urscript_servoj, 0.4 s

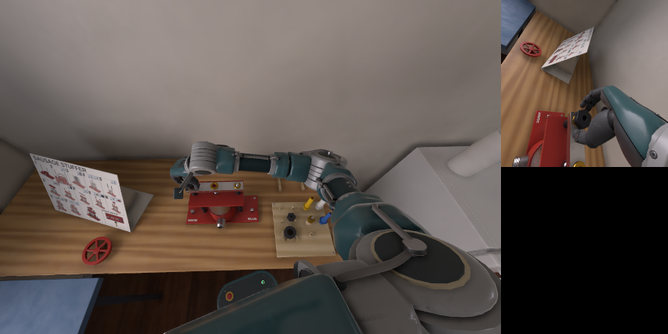R joints 49 27 -70 108 37 -66 27, 484 78 276, 3 0 -100, 69 73 2, 46, tips 15 16 124, 24 77 126, 7 77 125, -10 40 66, -21 39 60. Torso joints 899. Base. Camera 121 -27 838, 53 -18 -83, -33 -94 0
servoj([0.8534, 0.4647, -1.2183, 1.8837, 0.6502, -1.1498, 0.4718])
rq_move(132)
set_thumb([0.015, 0.016, 0.124])
set_index([0.024, 0.077, 0.126])
set_middle([0.007, 0.077, 0.125])
set_ring([-0.010, 0.040, 0.066])
set_little([-0.021, 0.039, 0.060])
set_torso([0.899])
set_base([0.000, 0.000, 0.0000])

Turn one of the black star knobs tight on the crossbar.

servoj([1.0128, 0.4739, -1.2837, 1.6306, 1.4250, -1.0248, -0.5950])
set_thumb([0.014, 0.016, 0.124])
set_little([-0.021, 0.039, 0.059])
set_base([0.000, 0.000, -0.0001])
